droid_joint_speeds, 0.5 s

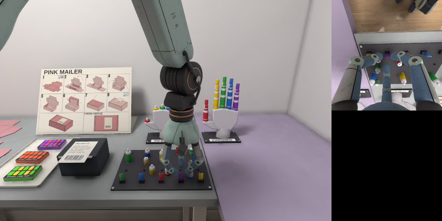R joints 10 26 121 4 24 -101, 388 -76 58, 1 0 -100, 4 100 0, 23, tips 0 -19 146, 18 10 146, -17 10 147. Torso joints 258. Base. Camera -16 -276 400, 80 48 -36, 51 -86 -3

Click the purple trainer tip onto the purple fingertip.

[-0.01, 0.11, -0.01, 0.01, -0.10, -0.01, 0.84, 0.000, 0.000, 0.000, 0.000, 0.000, 0.000, 0.000, 0.000, 0.000, 0.000, 0.000, 0.000, 0.000]
